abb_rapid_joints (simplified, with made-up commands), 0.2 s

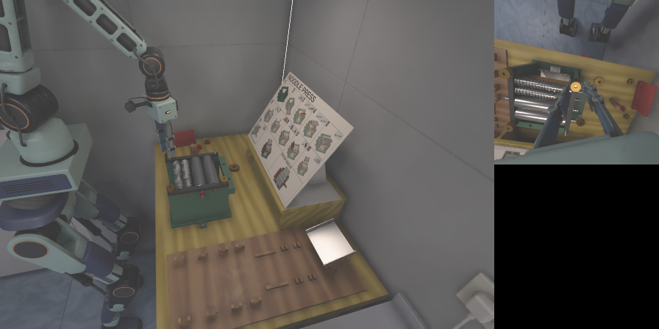R joints 18 8 15 131 -3 41 154, 366 -18 190, 0 0 -100, -44 90 0, 34. Torso joints 388. Base. Camera 403 -780 700, 24 75 -62, 96 -28 4
MoveAbsJ [17.5,8.3,15.2,131.5,-3.0,40.6,153.7], v10, fine, tool0;
g_MoveTo 34.0;
Set_torso [387.8];
Set_base [0.0,0.0,0.0];

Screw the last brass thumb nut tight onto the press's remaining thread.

MoveAbsJ [16.9,8.1,16.5,129.3,-3.0,43.0,148.6], v100, fine, tool0;
g_MoveTo 38.0;
Set_base [0.0,-0.1,0.0];
